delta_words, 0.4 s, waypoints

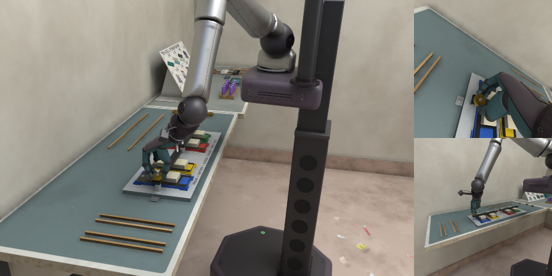R -141 506 928, 1 100 0, -90 0 44, 17, tips 9 27 124, 26 60 125, 6 59 125, -11 43 56, -22 42 51. Base. Camera 573, 0 39 92, 100 -1 0

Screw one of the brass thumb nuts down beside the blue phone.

R right 0 tipaway 0 close 15t518535485i494480491m499486493r500500500l501500500 B500500500
